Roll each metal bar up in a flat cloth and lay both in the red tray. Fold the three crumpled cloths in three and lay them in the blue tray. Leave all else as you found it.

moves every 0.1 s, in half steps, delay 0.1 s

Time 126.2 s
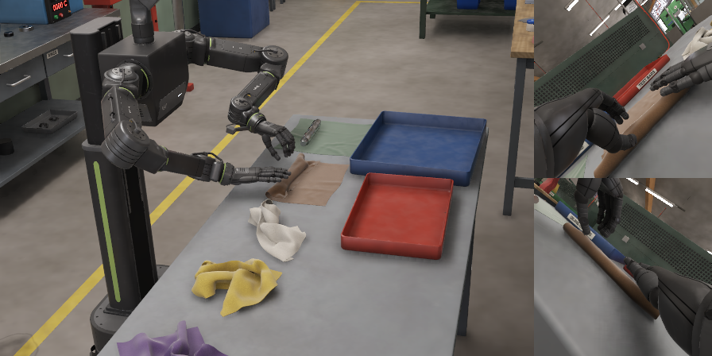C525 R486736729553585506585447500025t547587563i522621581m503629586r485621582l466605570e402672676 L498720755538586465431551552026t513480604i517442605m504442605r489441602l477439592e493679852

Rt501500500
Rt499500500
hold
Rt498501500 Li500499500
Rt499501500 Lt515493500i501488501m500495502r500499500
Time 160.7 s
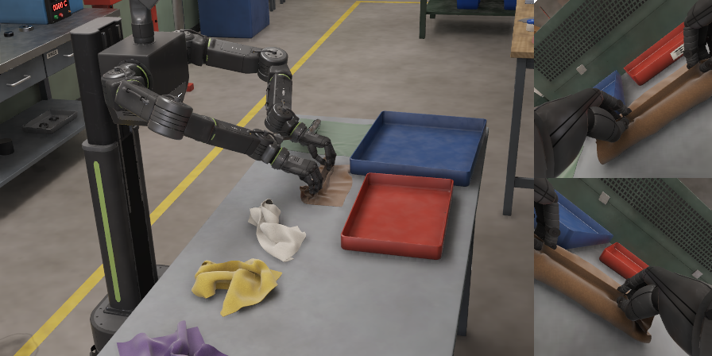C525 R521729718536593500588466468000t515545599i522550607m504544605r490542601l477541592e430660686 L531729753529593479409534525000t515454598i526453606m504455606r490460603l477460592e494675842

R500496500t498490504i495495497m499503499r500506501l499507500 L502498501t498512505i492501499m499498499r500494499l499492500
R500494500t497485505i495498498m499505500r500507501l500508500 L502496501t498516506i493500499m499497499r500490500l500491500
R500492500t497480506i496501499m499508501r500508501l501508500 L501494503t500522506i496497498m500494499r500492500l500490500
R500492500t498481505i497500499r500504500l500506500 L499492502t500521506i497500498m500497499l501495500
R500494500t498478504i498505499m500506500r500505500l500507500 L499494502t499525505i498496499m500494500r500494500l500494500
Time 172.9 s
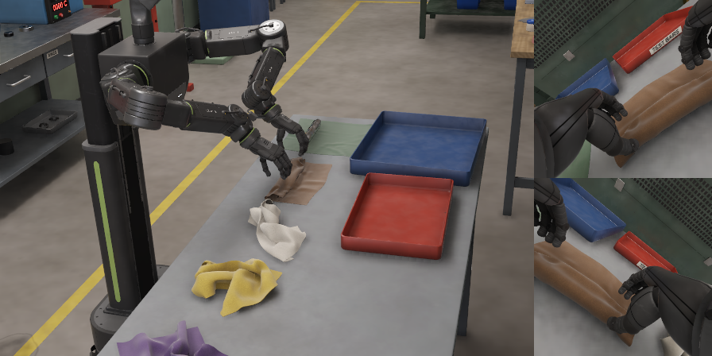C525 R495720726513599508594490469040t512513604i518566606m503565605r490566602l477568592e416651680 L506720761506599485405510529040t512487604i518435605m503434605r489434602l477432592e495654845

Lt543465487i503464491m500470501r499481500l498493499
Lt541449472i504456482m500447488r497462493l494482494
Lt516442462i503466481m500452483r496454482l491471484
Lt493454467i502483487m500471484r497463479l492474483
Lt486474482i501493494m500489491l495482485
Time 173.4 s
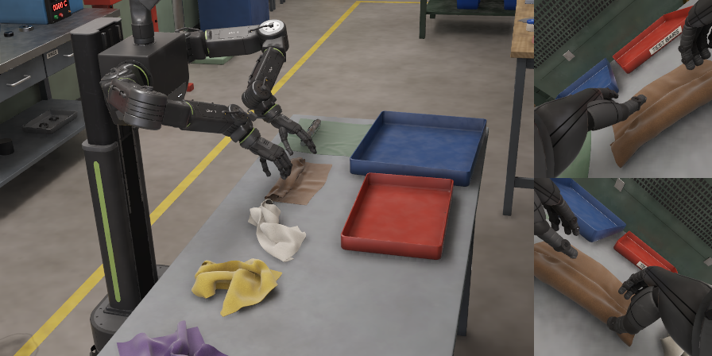C525 R495720726513599508594490469040t512513604i518566606m503565605r490566602l477568592e416651680 L506720761506599485405510529040t563440581i521389591m503386598r487399597l471415587e495654845

Lt491491495i501495494m500493493l498492493
Lt494497499r500498499l499497496
Rt505502501i500504500m500501500 Lr500499500l500499499
Rt527516498i501519498m500512502r500505501l500501500
Rt543535487i503535491m500533499r498521500l497507499 Ll500501500
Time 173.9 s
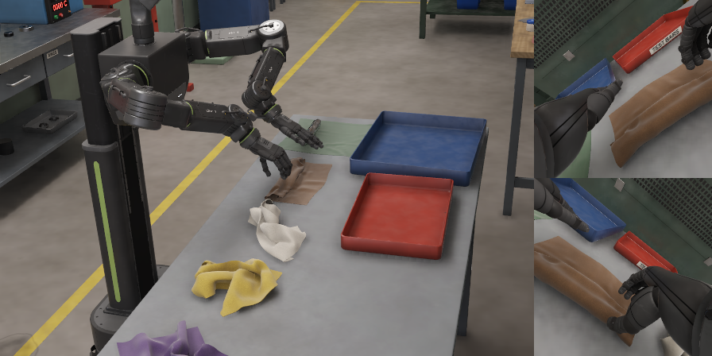C525 R495720726513599508594490469040t513513605i518566606m503565605r490566602l477568592e416651680 L506720761506599485405510529024t547413563i522382584m503371586r485378582l467398573e495654845

Rt541551472i504543482m500550490r497539492l494518494 Ll500501500
Rt516557462i503532483m500549481r496543485l491527486 Ll500498497
Rt492546467i502518487m500532481r498530485l493524485
Rt490525480i501508493r499515490l496516488
Rt490512492i501507493m501506494r499508493
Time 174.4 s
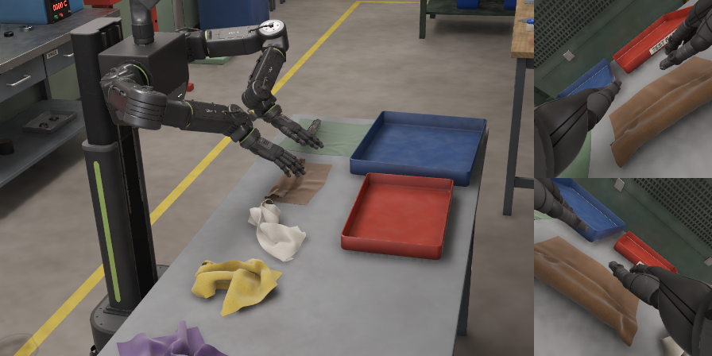C525 R495720726513599508594490469030t558576570i522614588m503623592r486612591l469593581e416651680 L506720761506599485405510529024t546413563i522382584m503371586r485378582l467399575e495654845

Rt495504498r499506494l499505495 Ll499498497
R501506503499496497500r499505495l499504496 L499506497499504497500
R507518503499492493500 L502518490497510492500
R513530506498486488500m500501499 L505530485494514489500
R515536505497484486500 L508536482492516488500
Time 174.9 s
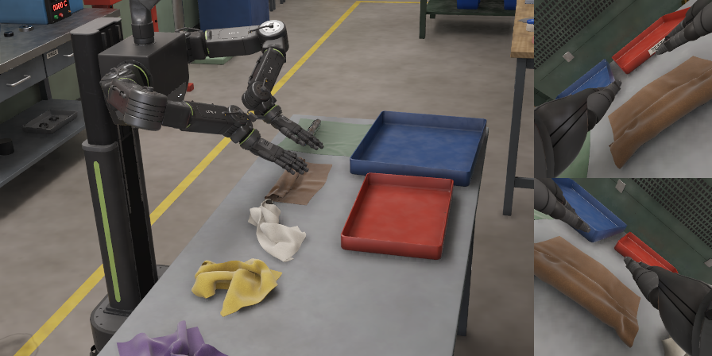C525 R495721726515599508595488471025t547587562i523621581m504629585r485622582l467603572e416652680 L507721760507599485406512531024t546413563i522382584m503371586r485378582l467399574e495655845

R515536506498484484500 L508536482492516488500
R513534506498484484500 L505534483493518486500
R511532505498484484500e501530498 L505534485493518486500
R509532504498482484500e501526498 L504532486493518486500
R507532505497482486500e498528499 L502530490490518487500l500501501e499522502
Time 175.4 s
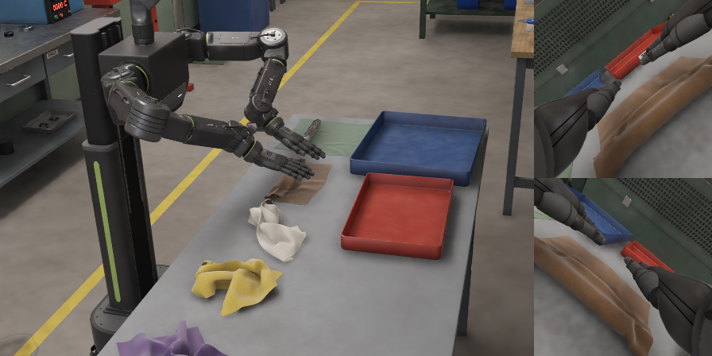C525 R499728727524597509596478482026t547587562i523621581m504630584r485622582l467604571e417658679 L509728756514597479411522541024t546413563i522381584m503371586r485378582l467398574e495661843

R505530504497482486500 L501530492490518487500l500498498e498530504
R503526503498482484500 L502528496493516486500
R501526503498484484500 L501528498493516486500
R499524502498486488500 L498524499494514489500l500500499
R499524502 L497522501l500500499
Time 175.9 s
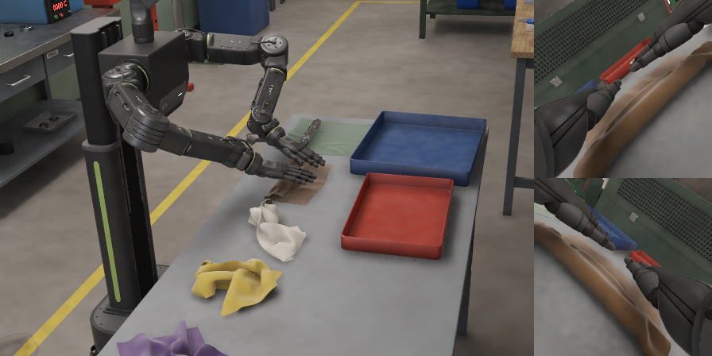C525 R501734727533594511595468494026t547587562i523621581m504630584r485622582l467604571e415665679 L509734753520594472420532550024t546413563i522381584m503371586r485378582l467397572e495667844

R497522501 L497522501
R497520503 L497520503
R497518503 L497520503
R497516503 L497516503
R494514504 L494516504
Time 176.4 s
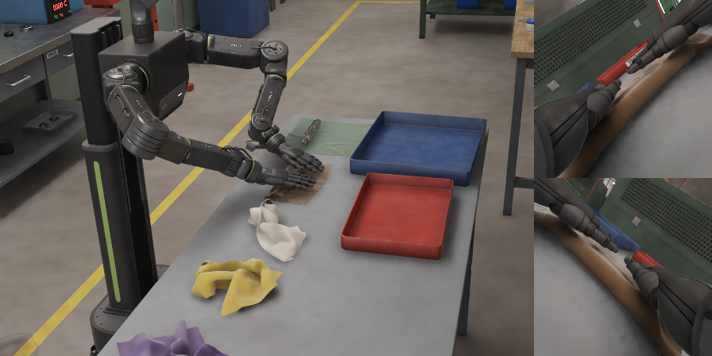C525 R501739727535593512594465498026t547587562i523621581m504630584r485622582l467604571e414669679 L509739753522593470423535553024t546413563i522381584m503371586r485378582l467397571e495671845

R492514503 L492514503i500498497
R494510504 L494510504
Lt499499500
hold
R499506502 L499506502t500499500
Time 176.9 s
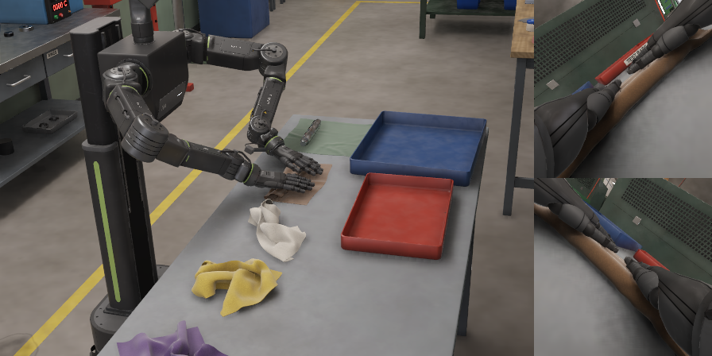C525 R500741728535593512594465498025t547587562i523621581m504630584r485622582l467604571e414670679 L508741754521593469422535552024t546413563i522381584m503371586r485378582l467397571e494673845

Rt500499501
Lt501500500
Lt499500500
hold
Rt499500500 L501506503
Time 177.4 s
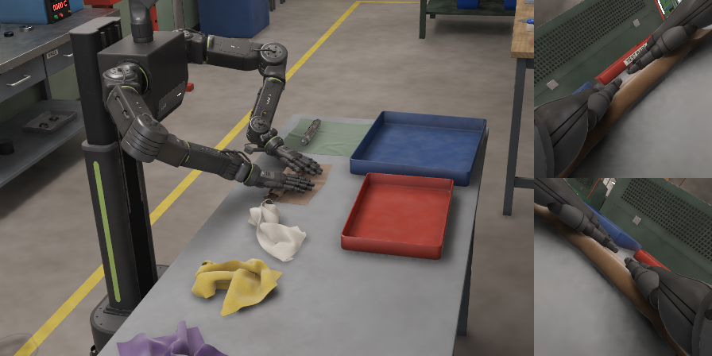C525 R500741728535593512594465498026t546587562i523621581m504630584r485622582l467604571e414670679 L508741753522593469423535552024t548413562i522381584m503371586r485378582l467397571e494673845

Rt501500500
R497506503
R491504505 L494504504t501501501e501498498
R484504506t499500501 L484504506t501501501e501498498
R480502506 L477502508t499500501
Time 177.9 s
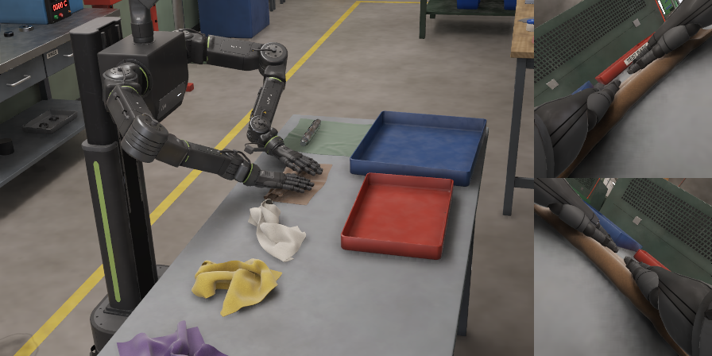C525 R499741728535593512594465498026t548587562i523621581m504630584r485622582l467604571e414671679 L508741754521593469422535552024t546412562i522381584m503371586r485378582l467397571e494673845

R477502508t500499501e491498496 L475502507t499500501
R474502509t499499501e489498495 L476502509
R474500509e490502498 L474502509t501501501
R474502510e490504498 L476502511t502501501
R474502509t501499502e488504497 L474500509
